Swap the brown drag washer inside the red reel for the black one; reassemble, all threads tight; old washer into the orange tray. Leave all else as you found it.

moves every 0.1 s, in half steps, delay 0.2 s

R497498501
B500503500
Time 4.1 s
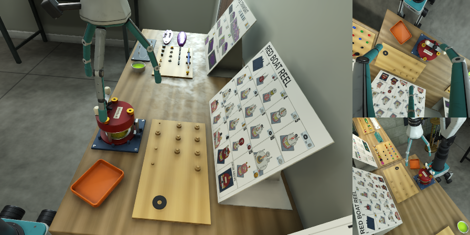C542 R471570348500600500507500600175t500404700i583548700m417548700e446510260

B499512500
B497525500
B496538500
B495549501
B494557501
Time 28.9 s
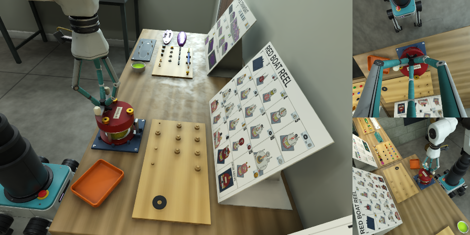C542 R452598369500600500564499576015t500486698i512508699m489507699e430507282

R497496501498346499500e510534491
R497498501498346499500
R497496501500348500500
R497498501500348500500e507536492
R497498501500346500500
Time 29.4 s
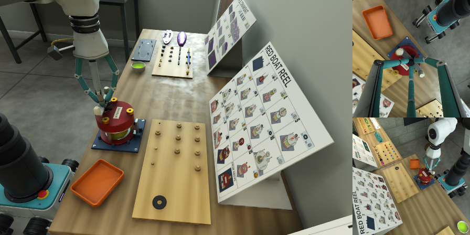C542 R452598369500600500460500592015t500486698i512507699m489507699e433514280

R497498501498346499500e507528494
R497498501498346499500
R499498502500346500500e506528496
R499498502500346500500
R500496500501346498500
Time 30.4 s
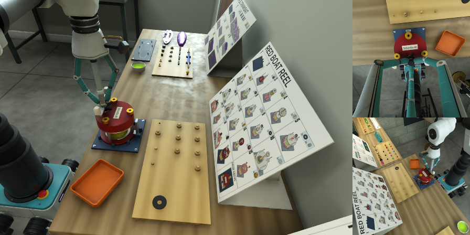C542 R452598369500600500445500417015t500486698i512507699m489507699e436526279

hold
hold
R499498502500506500500t500505499i494494498m508496498
R499496502500518500500t500502499i498498499m503499499
R499494502500558500500t500499500i501500500m499500500
R499490502498602499500t500499500i501501500m499501500e493476495
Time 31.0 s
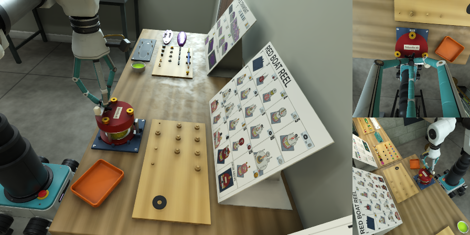C542 R452598369500600500452500413015t500486699i512507699m489507699e436527279

R497486503498634499500t500498500i501501500m499500500e492468499
R497486503498646499500t500498500i501501500m499500500e490462498
R497490503500650500500t500499500m499500499e488464498
R499494502500652500500i502501500m497501499
R499496502500652500500t500499500m497501500
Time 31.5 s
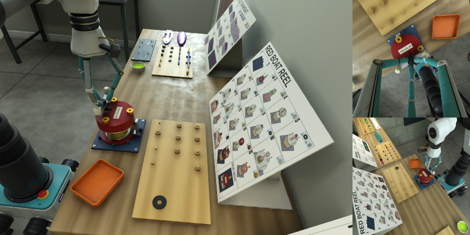C542 R452596369500600500407500463020t500483699i514508699m486508700e435522279

R497498503500652500500t500499501e491474501
R497498503500652500500t500499501i501501501
R497498501500652500500e489468502
R499496502500652500500t500499500
R497496501500652500500e487464506
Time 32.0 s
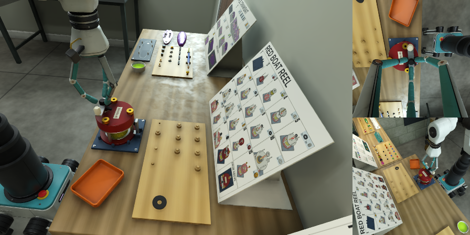C542 R452596369500600500424500565024t500481700i516509699m483509699e433516280

R497498501500654500500
R499498502500654500500e485462505
R499498502500652500500
R499498504500652500500e485460507
R499498504500652500500
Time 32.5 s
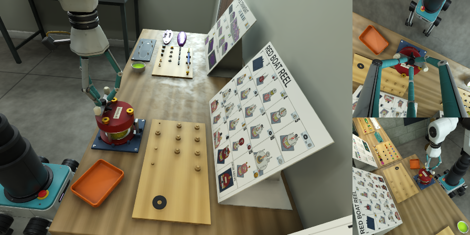C542 R452595369500600500535500594026t500480700i517510700m483509699e430506282

R499498502500652500500e484462509
R497498501500652500500
R497498501500652500500e480458512
R497502503500652500500
R497504503500652500500e480456518
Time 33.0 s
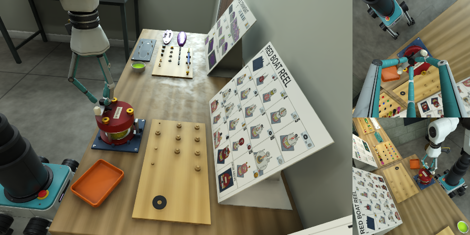C542 R452595369500600500599500512026t500480700i517510700m483509699e427498285

R499508502500652500500
R499508502501644498500e480458520
R499506502501604498500e485470516
hold
R497498501500520500500
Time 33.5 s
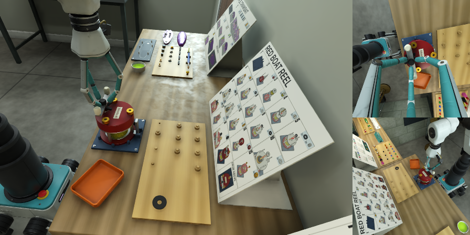C542 R452597369500600500565500424026t500480700i517510700m483509699e424491289

hold
hold
hold
Rt500505500i495497500m504498500
R497498501
Rt500505500i495497500m504498500
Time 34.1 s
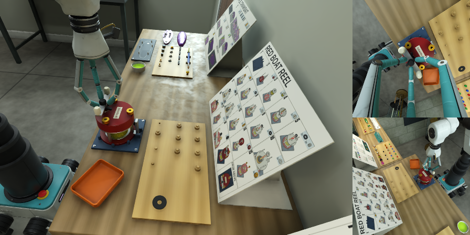C542 R452597369500600500545500411025t500481700i516510700m483509699e423488290

R497498501500492500500t500501500i499499499m504498500
R497498501500450500500m504498500
R497500501500404500500t500505499i494496498m504498499e515536478
R497500501500366500500t500509497i488493496m508495496
R499498502500352500500t500507498i490493497m507497497e521550474
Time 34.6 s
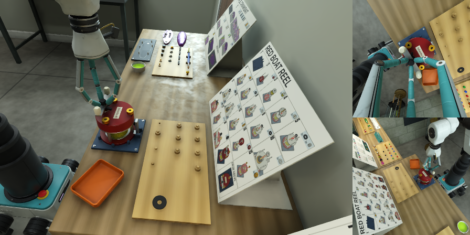C542 R452597369500600500557500418017t500484700i514508700m488507700e424491288

R497496503498348499500t500508497i490492496m508498497
R497496501501348498500i490490496m510497497e517546479
R497498501500346500500t500508497m510497496
R497498501500346500500m511496496e515544482
R497496503500346500500
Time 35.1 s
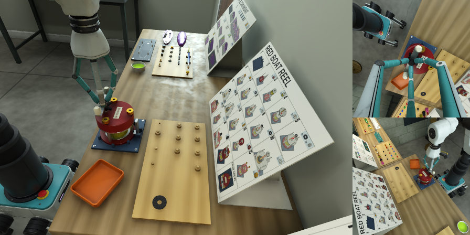C542 R452597369500600500600500498014t500487699i512509700m488506699e427499285

R497496503500346500500t500507498i490489496m510497496e512538485
R497496503500346500500
R497496503500346500500
R497496501498346499500e512540490
R497498501500346500500m512496496
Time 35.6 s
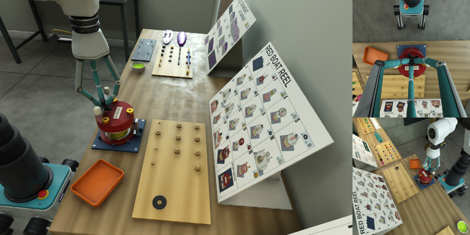C542 R452597369500600500546500589014t500487699i511508700m488507699e430507282

R496498500500346500500e508532490
R496498500500346500500
R496496500501346498500
R496498500499346497500i491489495m512498496e507534492
R497498501500346500500
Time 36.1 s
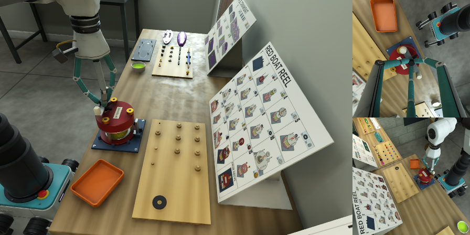C542 R452597369500600500432499574014t500487699i511508700m488506699e433516280

R497498501498346499500e507526498
R497496501500346500500
R496496499498348499500
R496492499500348500500e504526495
R498492499500354500500i489492495m510496497e503520497
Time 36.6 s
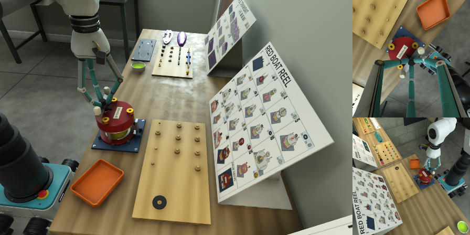C542 R452597369500600500404500472014t500486699i512506700m489507699e435522279

R497486501500396500500e500510494
R497484501501442498500m508497497
hold
Rt500506498i491494497m504499499
R499496502
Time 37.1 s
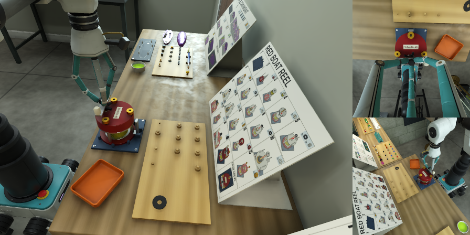C542 R452596369500600500450500413014t500486699i513506700m490507698e435525279

Rm505498499
Ri490493496
hold
R497480507
R497452518
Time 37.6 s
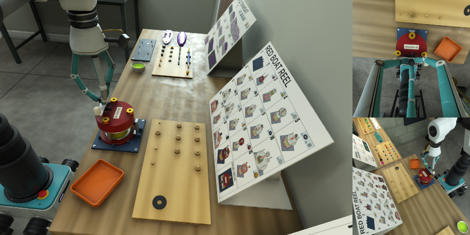C542 R452595369500600501453501412015t500486699i513507700m489507699e435524279

R500438549
R501452592e532468585
R502478629e544474620
R504496651e546482637
R504516651
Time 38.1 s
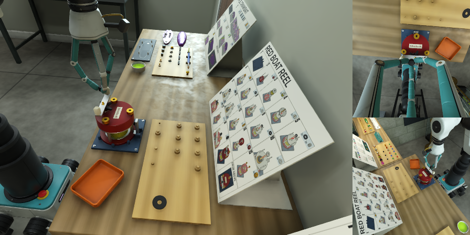C542 R452587375500600501452501412015t500486699i513507700m489507699e437520285

R503538644500500500500
R500572622i489493496m506496497
R500604594t501507498i488492495m507495497e525554587
R501628560t501508498i487492495m509495497e520566555
R499638530m509496497e516572525
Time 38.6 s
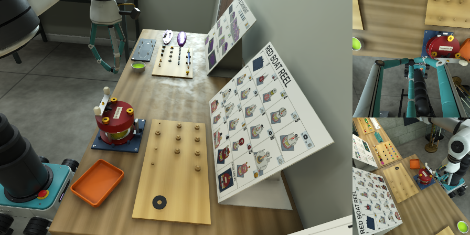C542 R454594407499600499452499412014t500486699i513507700m489506699e447523318

R498626512i488492495
R497598503
R497562501t500505498i492494497m505499498
R497530501
hold
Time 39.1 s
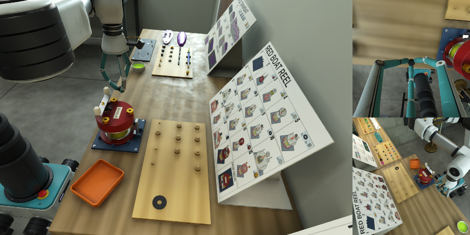C542 R454619412499600500452500412014t500486699i512507700m489506699e450535322

R497502501i490493497
hold
hold
hold
hold
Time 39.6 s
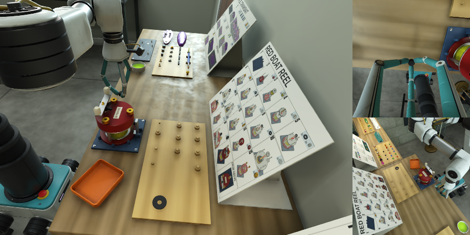C542 R454622412500600500453500412015t500486699i512508700m488507699e450536321

R499504504
R499510504
R500520504
R500524504
R500524504
R499520502
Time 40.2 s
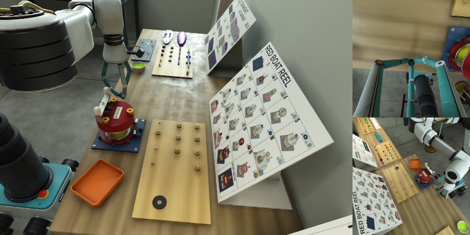C542 R454624413500600500452500412015t500486699i512508700m488507699e450537322

R497516501
R497514501
R497510501
R499506502
R499502502
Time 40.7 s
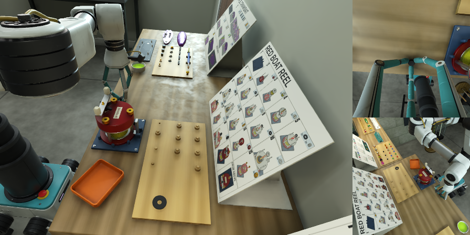C542 R454629413500600500453500412015t500486699i512508700m488507699e450540322

Ri492492496m505499499
hold
hold
Rt500503499i496496498m503499499
Rt500501500i500500501m500500499
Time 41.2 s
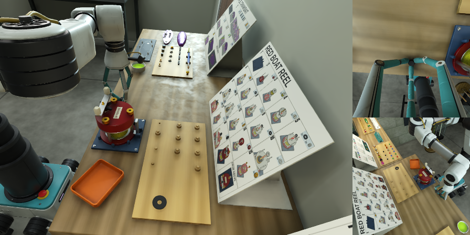C542 R454629413500600500452500412015t500486699i512507700m488507699e450540322

Rt500499500i501501501m499500500
Rt500498500i501501500m499501500
Rt500498500i502501500m498502500
Rt500498500i503502500m498502500
Rt500496500i507503500m496502500
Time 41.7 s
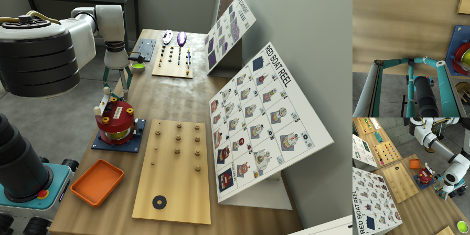C542 R454629413500600500453500412019t500483699i513508700m486508699e450540322

Ri507503500
Ri506503500
hold
R497496501i502501500
R497492501i501500500
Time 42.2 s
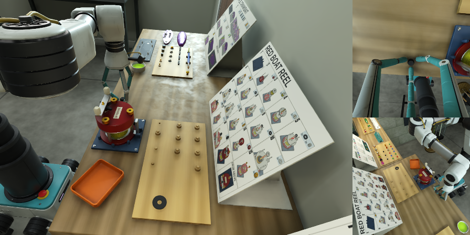C542 R454629413500600500452500412030t500479699i520512699m483510699e450540322

R497484501i499499500
R499476502i498499500
R499456502498516499500i498499500m499501501
R499428502498540499500i498499500e496454500
R497396503500570500500e493436497
R497368501500592500500e488418493
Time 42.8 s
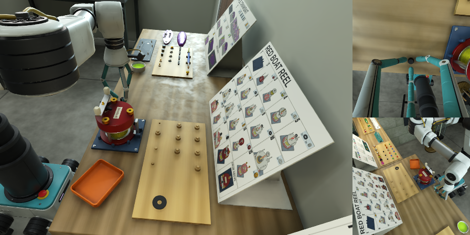C542 R454626413500600500451500413029t500479699i519511699m482510699e450539322

R497354490500606500500e483412483
R497350473500612500500e477406472
R495368445500614500500e471408442
R494396410500614500500e465422414
R493434379499612502500e460444386
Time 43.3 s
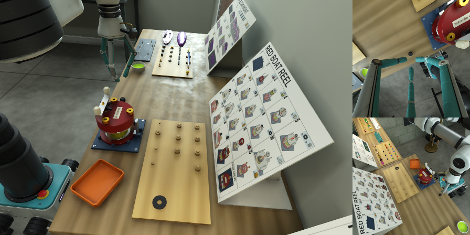C542 R454597410500600500406501466029t500479699i518510699m481511700e446518317

R493466362499610502500e454462369
R493492373499598502500e457480383
R493512405497576501500e468494415
R495520445497550501500e481500450
hold
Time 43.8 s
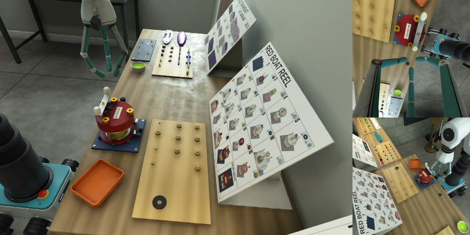C542 R453586388501600501407500536029t500479699i518510699m481511700e438510297

hold
hold
hold
R499498502500500500500
hold
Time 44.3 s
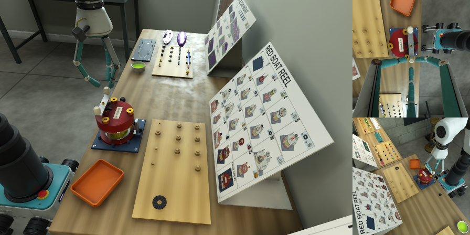C542 R453589380500600500417500556029t500479699i518510699m481511700e436509291

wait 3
R495508502500496500500
R495518502500492500500
R495528502
R497532501
R496528500
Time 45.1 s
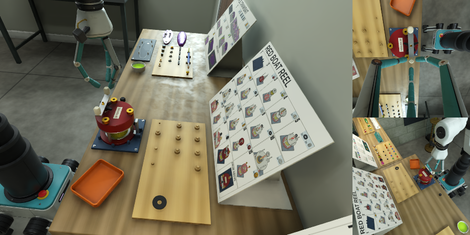C542 R453590380500600500416500554029t500479699i518510699m481511700e436510291

R497522501
R497514501
R499510504
hold
hold
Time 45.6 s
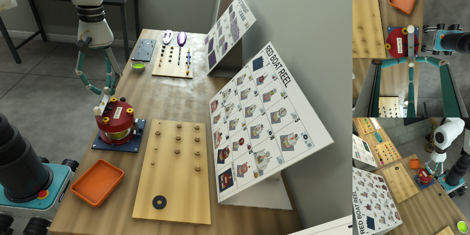C542 R452596380500600500415500553029t500479699i518510699m481511700e437513290

hold
R497498501
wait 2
Rt500505500i496498500m505497500
hold
Rt500505500i496498500m505497499
Rt500505500i496498500m505497499
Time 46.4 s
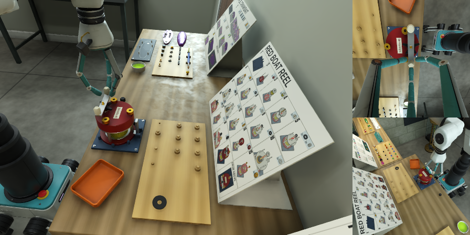C542 R452597380500600500415500553023t500482699i516509699m484509700e438514290

Rt500505500i496498500m505497500
Rt500501500i496498500m499500500
Rt500502499i498499499m502498499
Rt500506497i494496497m508495496
Rt500509497i491495496m512494496
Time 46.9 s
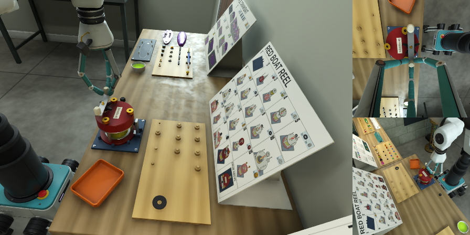C542 R452597380500600500415500553015t500487700i512507700m487508700e438514290

hold
Rt500507498i491494497m510494497
R499496502
R499492502
R499488502
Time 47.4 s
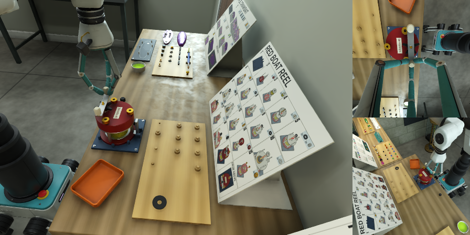C542 R452597380500600500415500553013t500488699i511507699m488507699e438514290

R497482503
R497474503
R509466493500508500500
R529458475500524500500
R558462449500542500500e476484463
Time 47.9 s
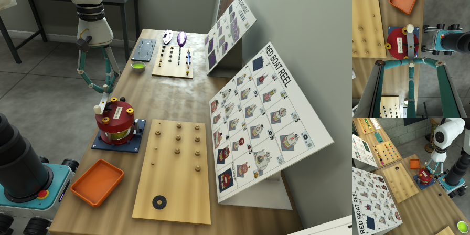C542 R452594380500600500415500553013t500488699i511507699m489507699e437512290

R582474424498556499500e473490453
R601488408498562499500
R611494401498566499500
R613498400500568500500
R611498399500568500500e487516467
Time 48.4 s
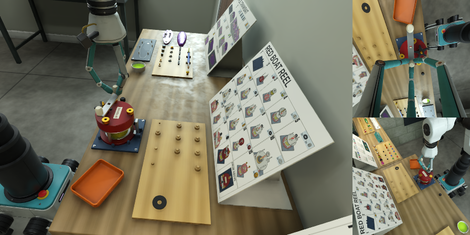C542 R467588367500600500437500578013t500488699i511507699m489507699e432511281

R611498399498568499500e488508476
R611498399499568497500i490495496
R611502401499568497500
R610512403499568497500t500508498i489494496m511493496
R603538409498568499500t500509497i487493495m512492495e516530508
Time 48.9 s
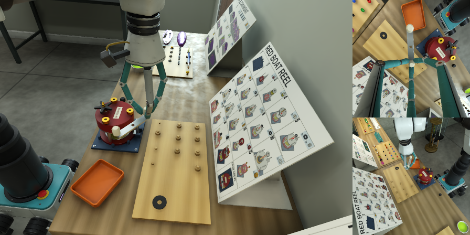C542 R491588346500600501482499598013t500488699i511507699m489507699e430514276

R590570421498568499500i486493494m514491494e520540510
R568600440498568499500e521550508
R543620461499566497500t500510497e520558503
R521616478499558497500i487493495m514492495e516552502
R507594492499544497500
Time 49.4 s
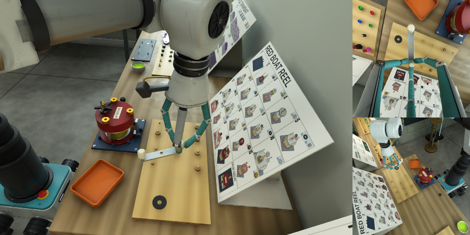C542 R509598329499600501526500597012t500488699i511507699m488506699e433520278

R500560500499528497500
R497530503t500506498i491495497m510495496
R497510503
R497500503500502500500
R497498501
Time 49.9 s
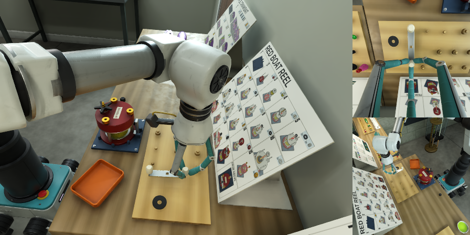C542 R513617326500600500554500584012t500488699i511507699m488507699e435527278

hold
hold
R497502503
R499510504
R498520506
R498524506
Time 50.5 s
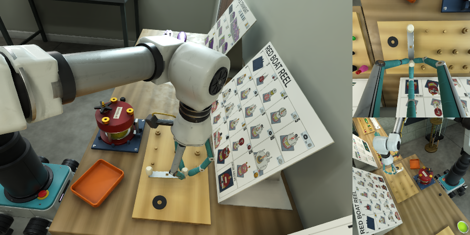C542 R513617326500600500555500584013t500488699i511507699m489507699e435528278

R497524503
R497518503
R497514501
R497512501
R497508501
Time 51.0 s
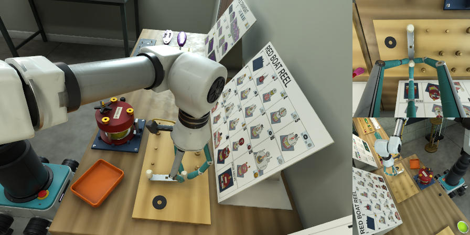C542 R512622327500600500554500584013t500488699i511507699m489507699e436530278

R497506503
hold
hold
hold
R499496502
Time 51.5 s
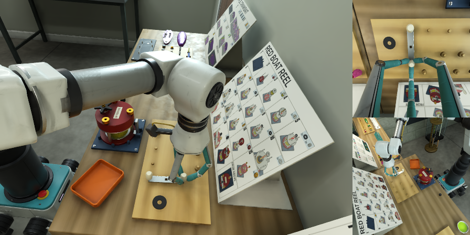C542 R512624327500600500555500584013t500488699i511507699m489507699e436531278

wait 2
Rt500503499i495497498m505497498
Rt500501500i499500500m500500501
Rt500499500i501501500m499500500
Rt500498500i501501500m499501500
Rt500498500i502501500m499501499
Rt500497500i502501500m498501500
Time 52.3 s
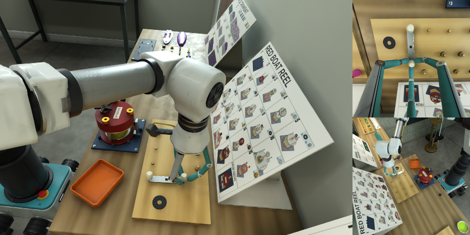C542 R512624327500600500555500584016t500486699i513508699m487508700e436531278

Rt500491500i507504500m493504500
Rt500486500i511506500m488506500
Ri510505500m491505500
hold
hold
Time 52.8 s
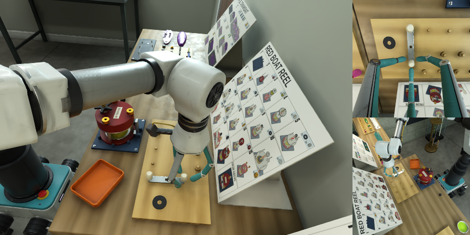C542 R512624327500600500554500584042t500472699i524514700m476514699e436531278

hold
R497496501
R497490501
R497480501
R497464501e500482504
R497442503500506500500
R497416503500518500500
